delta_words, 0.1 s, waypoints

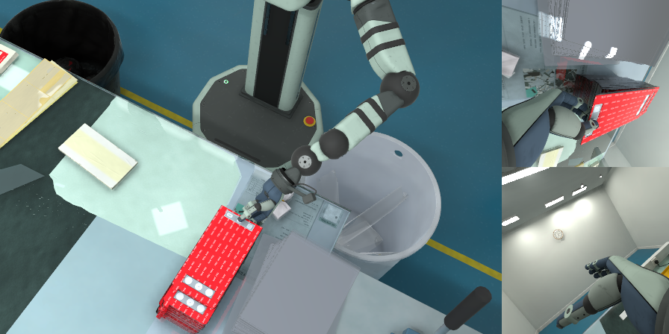R -247 712 851, 26 6 -96, -96 -9 -26, 81, tips 13 -10 103, 18 89 104, 3 90 105, -11 90 102. L 68 1228 495, -83 -7 -55, 2 -99 10, 2, tips 14 -30 104, 21 -46 106, 5 -45 105, -8 -36 47. Camera 1389, 6 89 46, 100 -7 0

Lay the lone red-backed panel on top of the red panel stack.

R right 0 tipaway 0 L right 0 tipaway 0 open 1t500501499i499499499m500499499r500500500
